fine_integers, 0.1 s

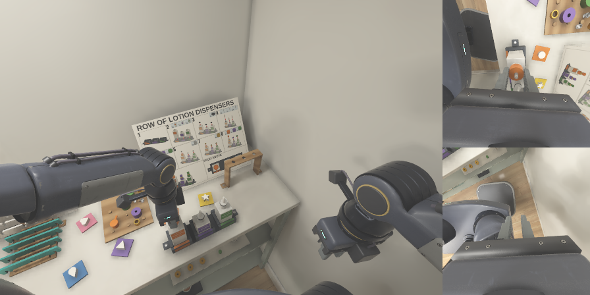R 169 -270 240, 0 0 -100, 0 -100 0, 20. L 354 74 149, 0 0 -100, 99 14 0, 31. Base. Camera 51 -15 697, 71 -12 -69, -17 -98 0
16889,-26995,24011,31407,-71,-11,1985,35351,7409,14893,20596,23696,18,3098,0,0,0

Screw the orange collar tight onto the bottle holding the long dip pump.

16915,-26989,24012,31397,-70,-18,1985,35325,7471,15106,20607,23719,47,2110,8,-11,-1
